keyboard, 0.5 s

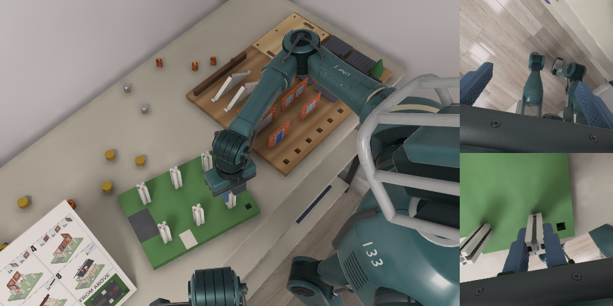R 2 1035 539, 0 100 -1, 87 0 50, 19. L -20 853 188, 0 100 0, 18 0 98, 110. Base. Camera 1114, 0 84 54, 100 0 0

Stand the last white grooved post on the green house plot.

R> f6 x19
